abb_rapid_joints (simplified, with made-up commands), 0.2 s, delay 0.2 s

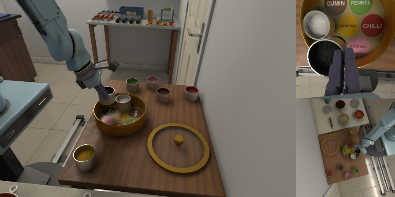R joints 7 24 19 139 37 -13 145, 476 67 104, 46 9 -89, 20 -98 1, 3. Torso joints 520. Base. Camera 650 -412 450, -4 81 -59, 100 8 4
MoveAbsJ [7.2,24.1,18.8,138.7,37.2,-13.1,145.0], v10, fine, tool0;
g_MoveTo 3.1;
Set_torso [520.1];
Set_base [0.0,0.0,0.0];

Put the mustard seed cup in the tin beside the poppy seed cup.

MoveAbsJ [9.2,29.7,22.1,139.3,36.7,-20.4,148.7], v150, fine, tool0;
g_MoveTo 0.0;
Set_base [0.0,-0.2,0.0];
